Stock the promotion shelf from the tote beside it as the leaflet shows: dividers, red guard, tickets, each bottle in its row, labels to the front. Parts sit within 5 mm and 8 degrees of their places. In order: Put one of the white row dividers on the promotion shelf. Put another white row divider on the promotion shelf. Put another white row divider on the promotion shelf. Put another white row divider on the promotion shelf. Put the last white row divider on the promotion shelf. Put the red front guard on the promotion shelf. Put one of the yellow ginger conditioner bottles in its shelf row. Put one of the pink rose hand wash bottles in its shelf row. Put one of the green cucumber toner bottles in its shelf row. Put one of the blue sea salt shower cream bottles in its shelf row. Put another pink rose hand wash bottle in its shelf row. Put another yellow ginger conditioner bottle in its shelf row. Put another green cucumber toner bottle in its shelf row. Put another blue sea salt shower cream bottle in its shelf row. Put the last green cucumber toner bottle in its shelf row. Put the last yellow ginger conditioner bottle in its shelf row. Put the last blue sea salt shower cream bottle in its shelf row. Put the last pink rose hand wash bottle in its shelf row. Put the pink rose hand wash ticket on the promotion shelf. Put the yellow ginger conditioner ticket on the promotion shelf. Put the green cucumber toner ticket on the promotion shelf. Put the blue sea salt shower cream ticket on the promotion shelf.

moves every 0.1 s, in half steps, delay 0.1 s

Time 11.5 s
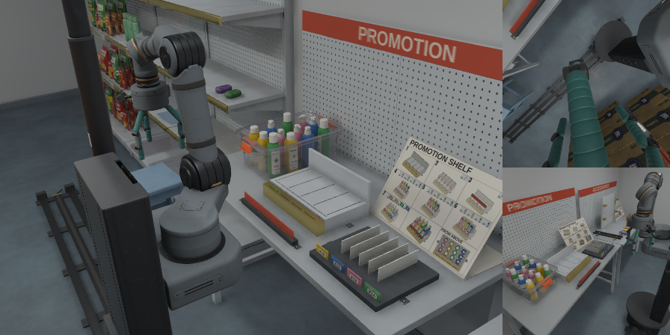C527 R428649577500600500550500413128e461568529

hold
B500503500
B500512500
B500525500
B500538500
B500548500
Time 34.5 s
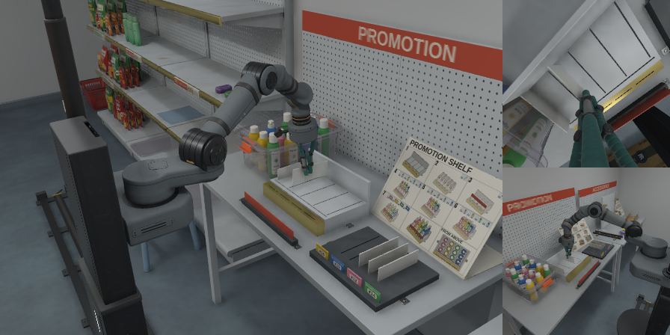C527 R543708647510599505550499414007e503608604

R496526527
R504520510
hold
hold
hold
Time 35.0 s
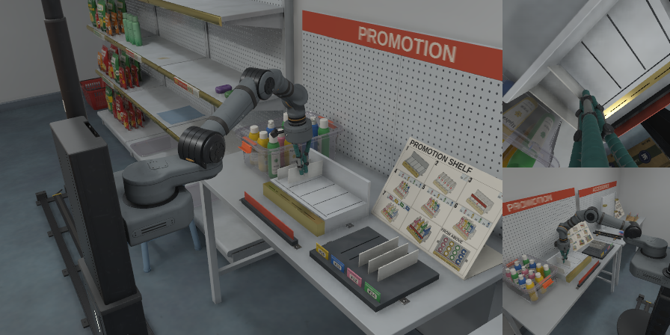C527 R542712653510599505550499414007e503612608

hold
R500504500500500503500
R499508499
R499510499499500501500
R499510499
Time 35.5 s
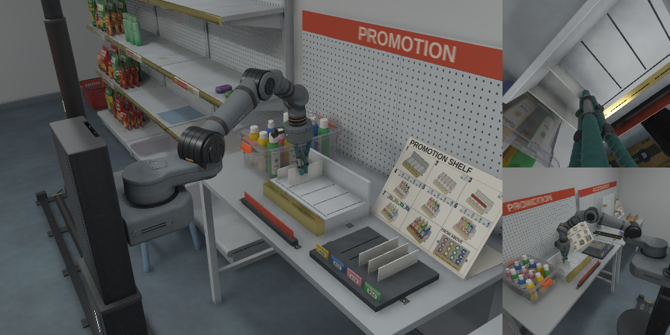C527 R542713653508600505550500414007e503613608

R499508501
R500504503
R500502503
R499502504
hold
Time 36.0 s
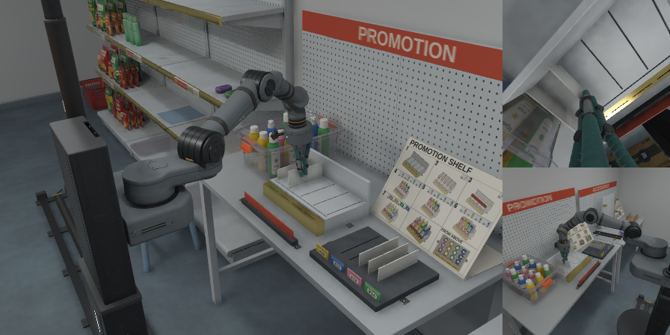C527 R542715653508600504550499413007e503614609

R499502504
R500502503
R503504500
R506506500
R507506501
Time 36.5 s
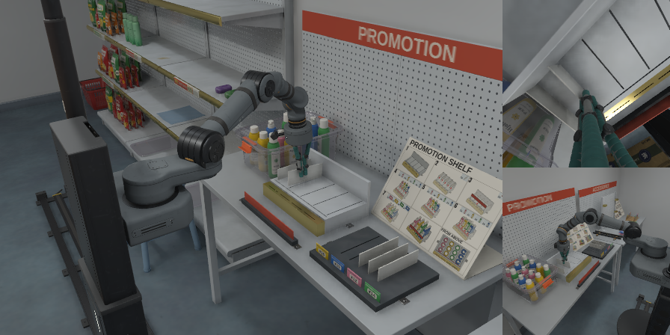C527 R542715654508600504550499413007e503615609

R506506500503500497500
R503508500504500496500
R501510499503500494500
R499512499501500496500
R497512497501500496500
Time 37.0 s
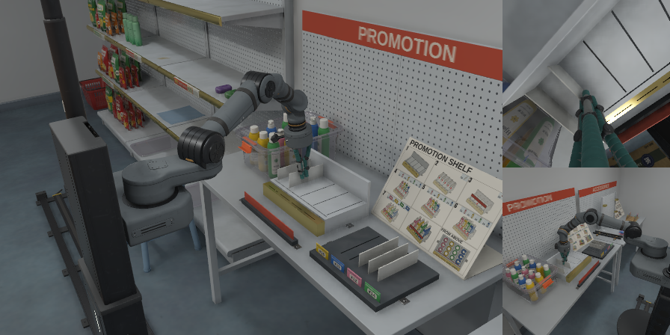C527 R542718654512599507550500414007e503615608

R497510497503500497500
R497508497503500497500
hold
hold
hold
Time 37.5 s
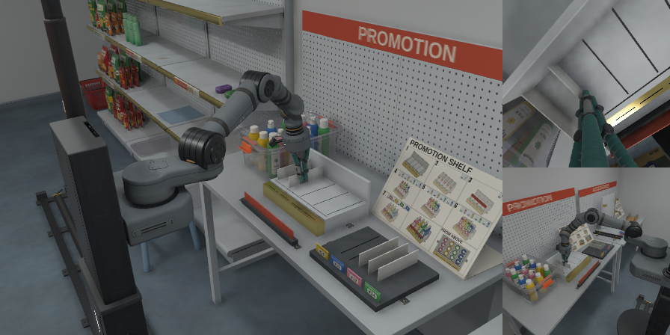C527 R542720653515599508550500414007e502614608

R499502499499500501513
hold
hold
R501500501500500500500
hold
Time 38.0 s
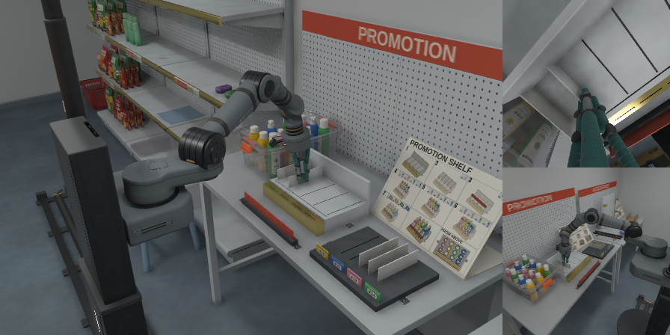C527 R542720653514599508550500413020e502615608

R500500500
R500494500500500500504
R500476500
R500454497500500500510
R504432487
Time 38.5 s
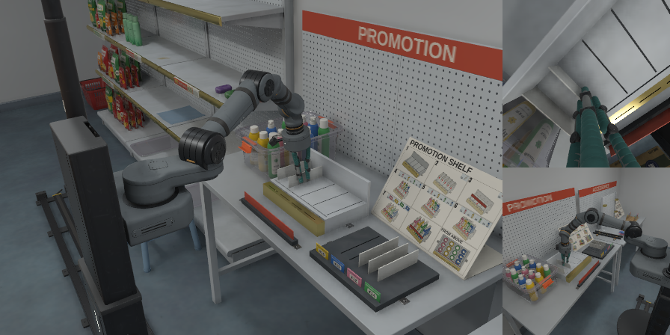C527 R542715653514599508550500413029e502611607

R512430467
R528456435
R540486408
R544498398
R544500398
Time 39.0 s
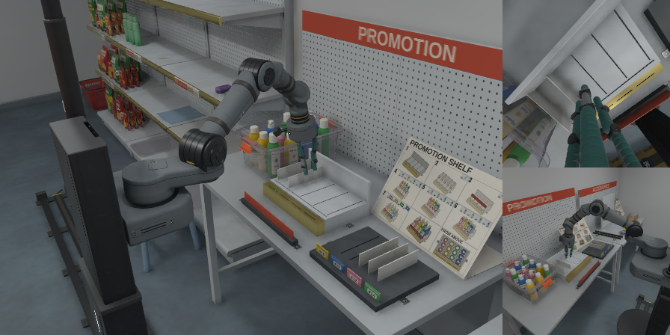C527 R548705637514599508550500413030e505600592

R543500399
R543500399
R541500398
R543500396
R543500396
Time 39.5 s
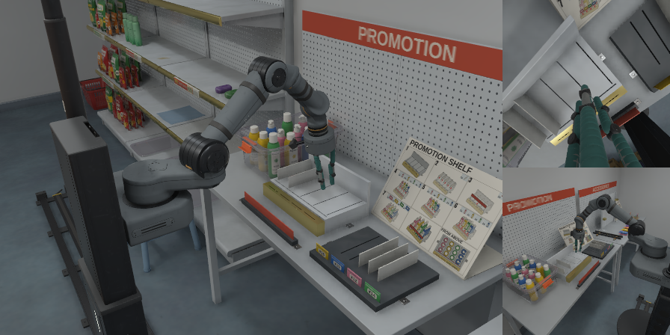C527 R560705610514599508550500414030e512596574

R544500398e523502428
R543500399
R544500398
R543500399
R543500399
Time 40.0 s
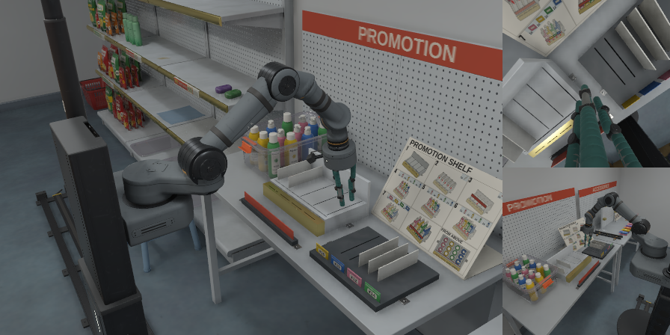C527 R571705582514599508550500414030e519597555

R543500399
R543502399
R543504399
R538514406
R530536429
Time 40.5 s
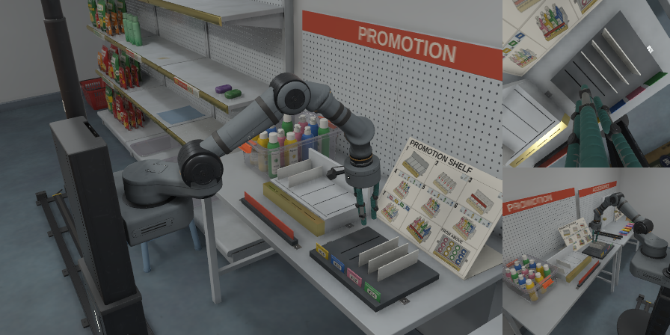C527 R583706554514599508550501414030e525601538

R519554455
R510552481
R504538496
R500518500
R499504499500500497500
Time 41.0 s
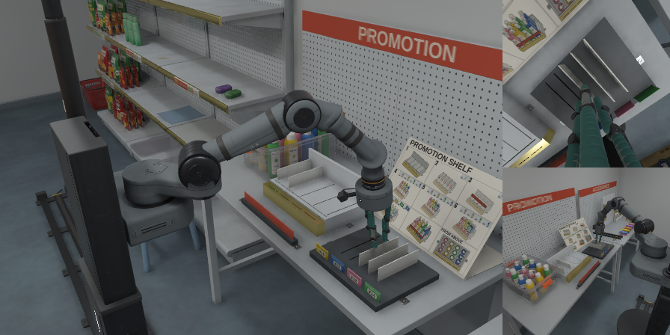C527 R586717546513599508550501413030e529609535

hold
R500500500
R501504501
R501518501
R500530500
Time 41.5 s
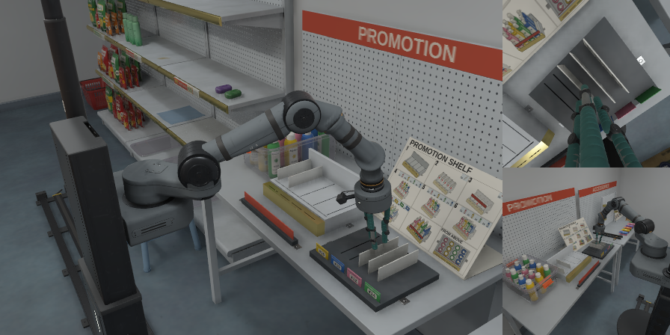C527 R586719546514599508550500414030e529610535

R500538500
R500540500
R500536500
R500526500
R500514500
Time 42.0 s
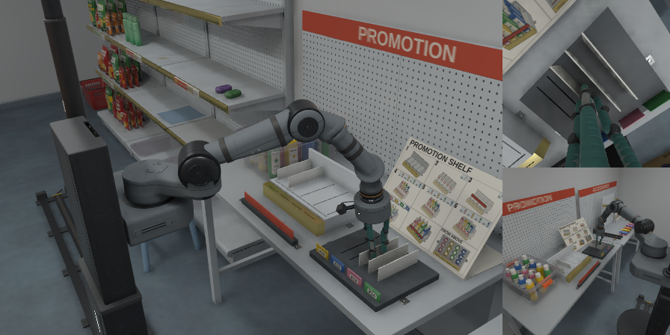C527 R586728546514599508550500414030e532616535

hold
hold
R499500501500500500470
hold
hold
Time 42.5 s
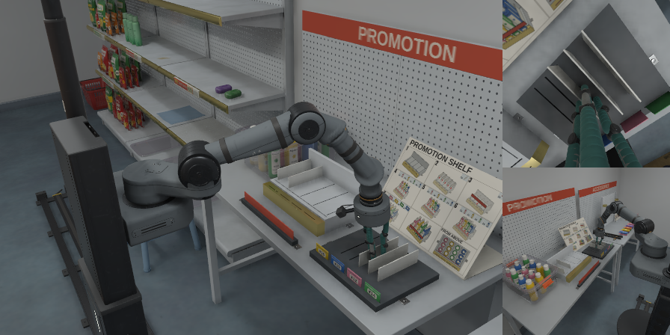C527 R586729546514599509550500414024e532617535

hold
hold
hold
hold
hold
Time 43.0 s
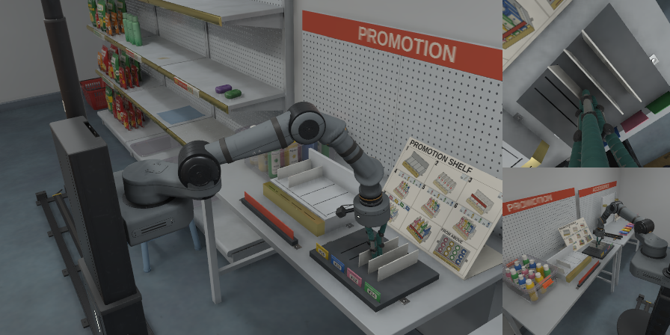C527 R586729546514599509550500414008e532617535

hold
hold
R501478499
R501454499
R499426501
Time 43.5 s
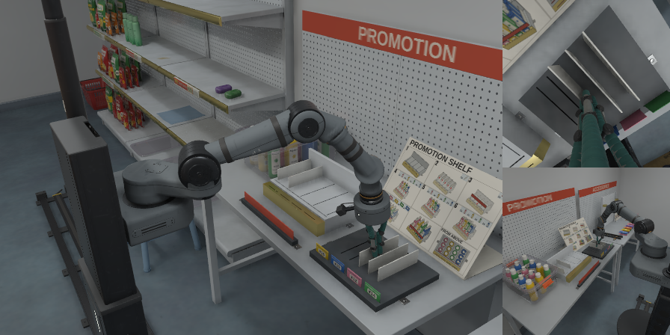C527 R586722546515599509550500413007e530613535

R494412509
R483422540499500501500
R470448574
R462476599497500503500e477476561
R457492609499500504500
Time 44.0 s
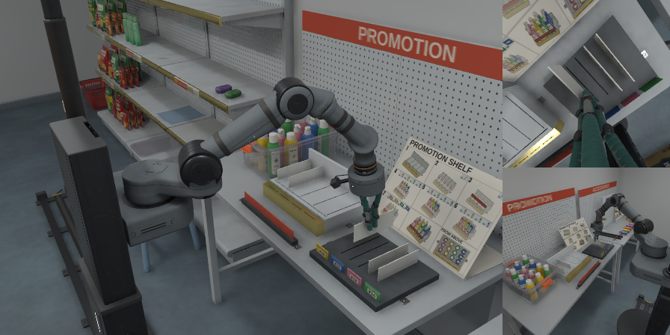C527 R581708560514599508550499413007e523600543

R456500608499500504500
R457500604
R459500605
R457500607500500503500
R456500608
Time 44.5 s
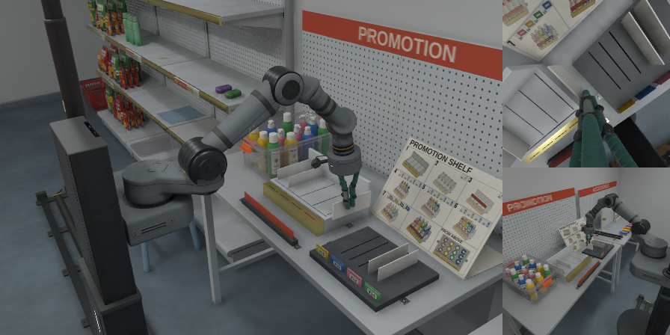C527 R569708588512599507550500413007e518599563

R457500607499498501500
R456500605
R457500604500500503500
R459500605
R459500605
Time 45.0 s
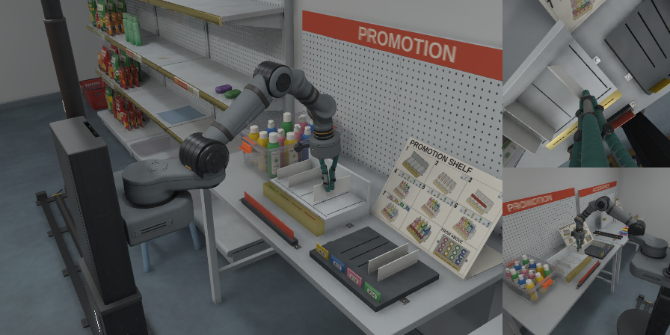C527 R558708617510599506550500413007e513601582

R460502598500500500500
R466506584499500501500
R482518555
R496528530
R503520508
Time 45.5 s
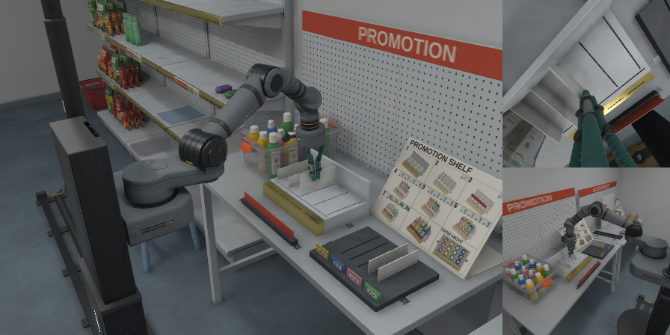C527 R551711636509599504550499413007e509608597

R501506501
hold
hold
hold
hold
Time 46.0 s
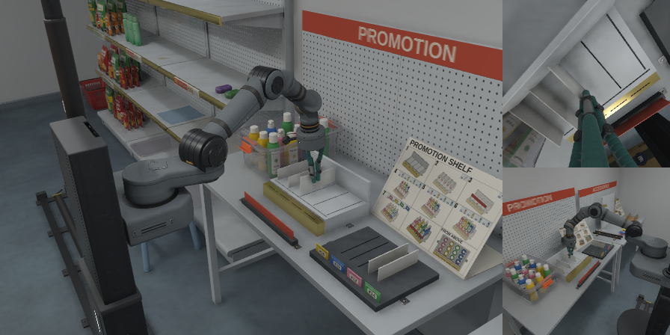C527 R551712636509599505550500413007e509608597

R500502500
R500506500
R500510503499498501500
R500510503
R500508500
R501504499
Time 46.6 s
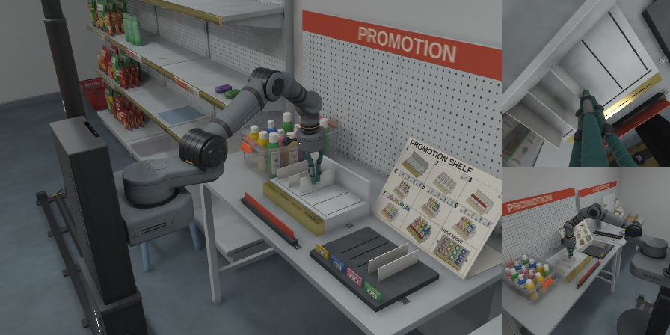C527 R551714637509600504551499414007e510610598

R500502500
R500502503
R499502504
R499502504
R499502504
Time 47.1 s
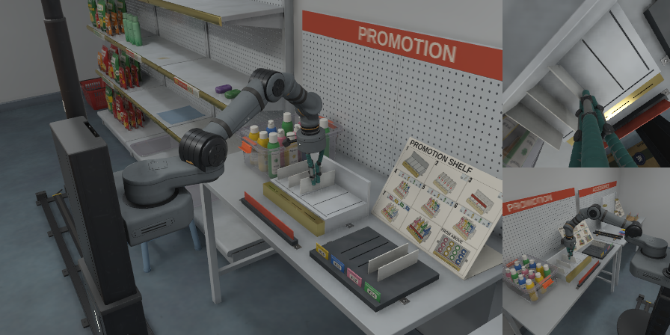C527 R551715637509600504550499414007e510611598

R501504501
R506506500
R506506500
R506506500501500499500
R504506501503500497500
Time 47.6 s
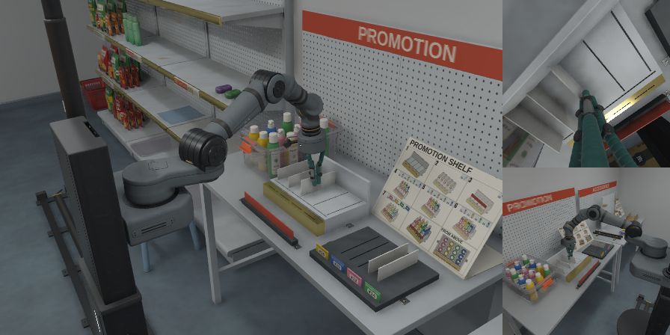C527 R552716637509600504551500414007e510612598

R503508500503500494500e498506490
R501512499503500494500e497502492
R500512500504500496500
R499510499503500497500
R499508499501500496500
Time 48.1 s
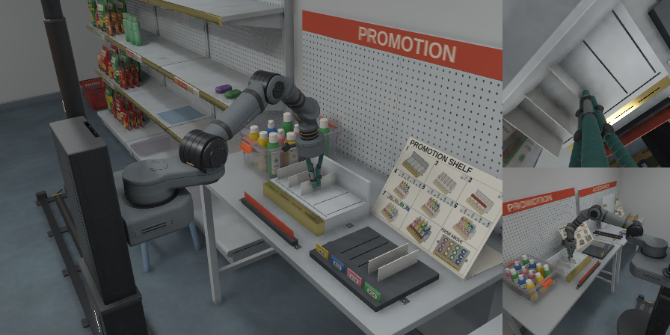C527 R552719637513599508550500414007e509612596

R499508499
hold
hold
R500504500500500500513
hold
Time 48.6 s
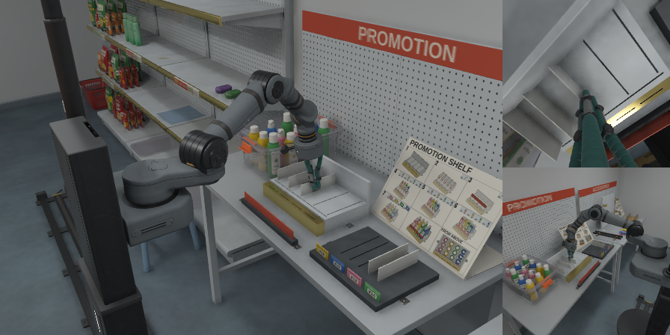C527 R552720637515599508550500414007e509612596

hold
R500500500
hold
hold
R500494500500500500504
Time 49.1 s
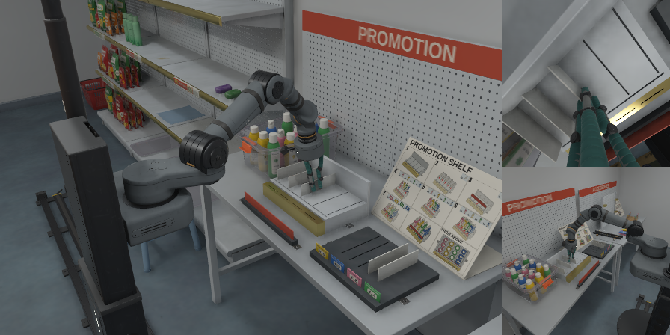C527 R552720637515599508550500414020e509612596

R500476500
R501454496500500500509
R505432483
R514430463
R527458432
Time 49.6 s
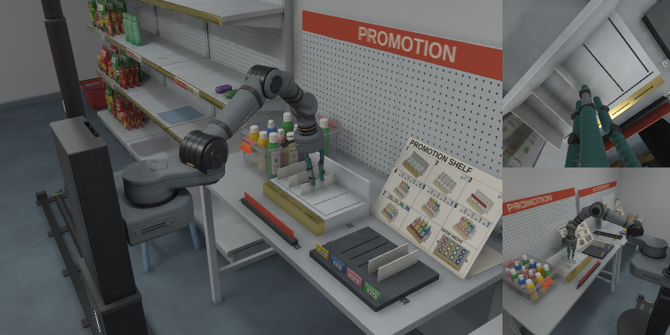C527 R552708635515598509550500414030e507603591

R540486405
R544500395
R543500393
R543498396
R543500396
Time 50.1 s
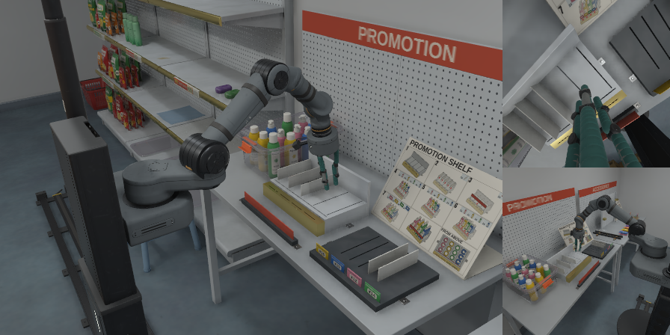C527 R563705609515599509550500414030e514598573

R543502396
R543500393
R541500395
R541500395
R541500395
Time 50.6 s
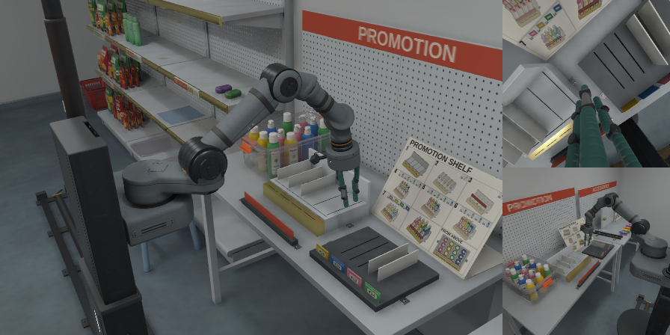C527 R574705580515599509550500414030e520598554

R544500395
R543500396
R543502396
R543502396
R538512403
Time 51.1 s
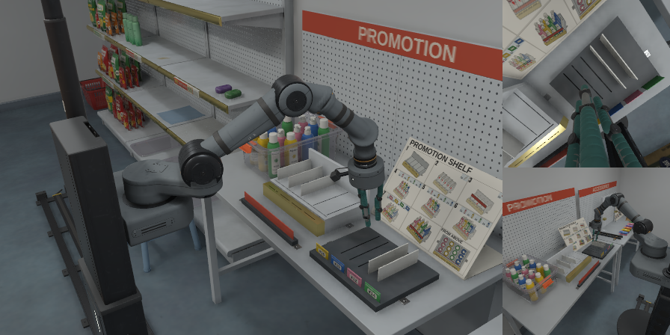C527 R586705549514599509551500414030e526602537

R530536423499502499500
R519554452
R510554479
R504538496
R501518501
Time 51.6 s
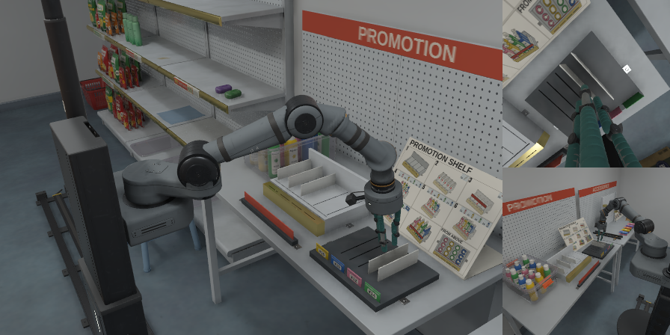C527 R591716537514599508550500413030e531612530

hold
hold
R500500500
R500504500
R500518500
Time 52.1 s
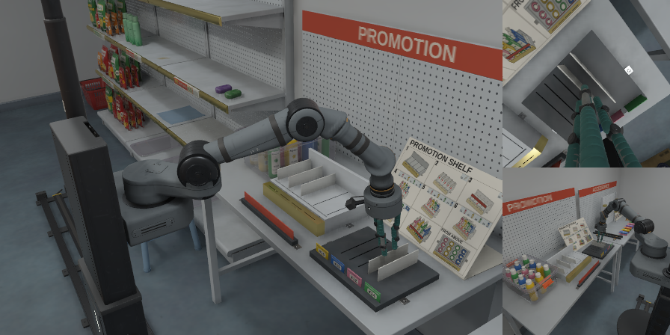C527 R591717537515599508550500413030e531612530

R500532500e504524496
R500540500
R500540500
R500534500
R501526501500500500500
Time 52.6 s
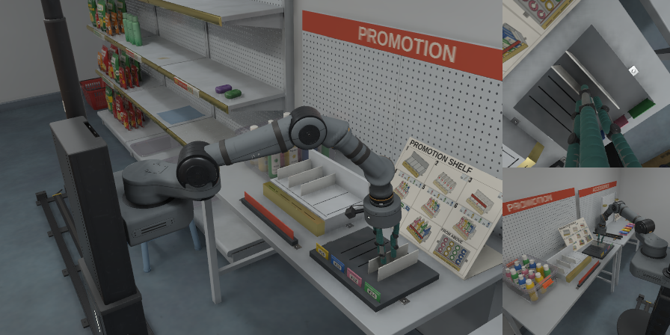C527 R591726537514599508550500413030e533619530

R500514500
hold
hold
R500500500500500500471
R500500500
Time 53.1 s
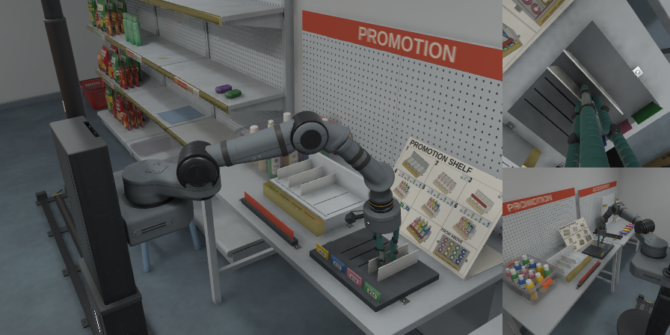C527 R591729537514599508550500413029e533621530

hold
hold
hold
hold
hold
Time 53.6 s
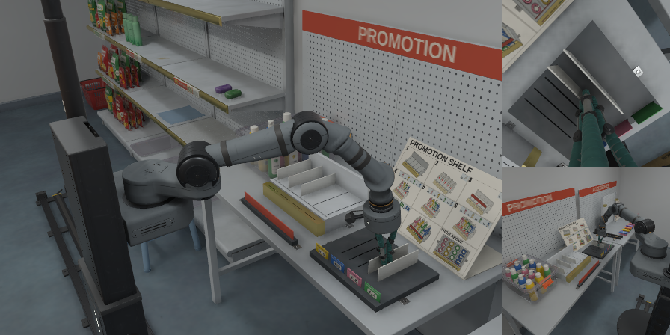C527 R591729537514599508550500413008e533621530

hold
hold
hold
R500480500
R500458500
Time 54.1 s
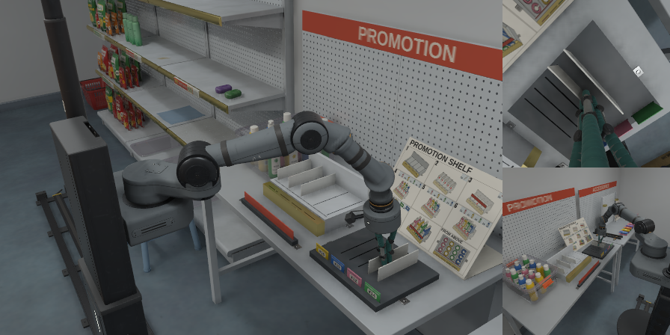C527 R591729537514599508550500413007e533620530

R500434500
R497420506
R486422531
R475440563
R467466585497498503500
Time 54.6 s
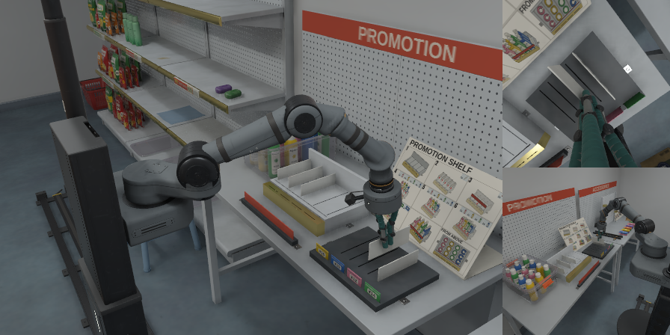C527 R589710541515599508550500413007e527606533

R464488597499500504500
R463500601499500504500
R462502599
R460500601500500503500
R460498601500500503500
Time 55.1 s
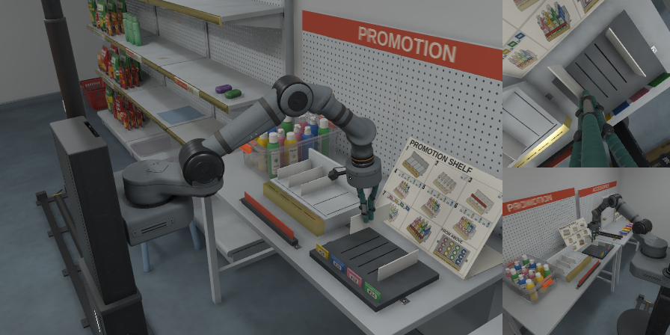C527 R579707570513599507550500413007e523601551

R462500599e484500562
R463502598499498501500e482504561
R462500599500500503500e482504564
R462500599500500503500e484504568
R462500599e482508567
